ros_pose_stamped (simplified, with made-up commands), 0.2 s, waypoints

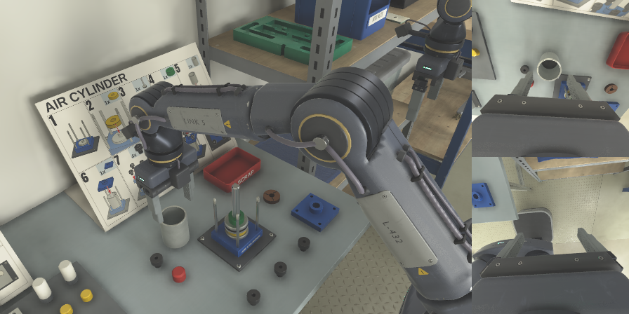R 329 -235 206, 0 0 -100, 0 -100 0, 110. L 595 275 103, -1 0 -100, 0 -100 0, 70. Base. Camera 141 588 650, 53 -58 -62, -74 -67 -1
right_pose: {position: {x: 0.3293, y: -0.2349, z: 0.2065}, orientation: {x: 1.000, y: 0.000, z: -0.001, w: 0.000}}
right_gripper: {position: 0.1100}
left_pose: {position: {x: 0.5947, y: 0.2755, z: 0.1033}, orientation: {x: 1.000, y: 0.001, z: -0.003, w: 0.001}}
left_gripper: {position: 0.0701}
base: {forward: 0.0000, left: 0.0000, turn_left: 0.000}

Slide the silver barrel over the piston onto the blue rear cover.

right_pose: {position: {x: 0.3291, y: -0.2353, z: 0.2063}, orientation: {x: 1.000, y: 0.000, z: -0.001, w: 0.000}}
left_pose: {position: {x: 0.5992, y: 0.2790, z: 0.0971}, orientation: {x: 1.000, y: 0.003, z: 0.001, w: 0.000}}
base: {forward: -0.0002, left: 0.0000, turn_left: 0.000}
